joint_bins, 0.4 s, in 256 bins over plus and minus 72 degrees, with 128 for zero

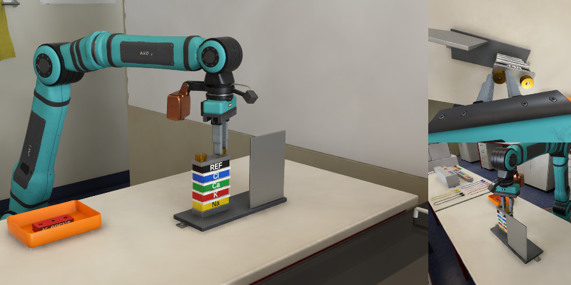R joints 5 17 73 0 90 168, 823 -64 173, 0 0 -100, 13 -99 0, 25. Camera 1418 -1216 521, -45 85 -25, 88 47 0

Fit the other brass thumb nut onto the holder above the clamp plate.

128 128 128 128 128 55 93
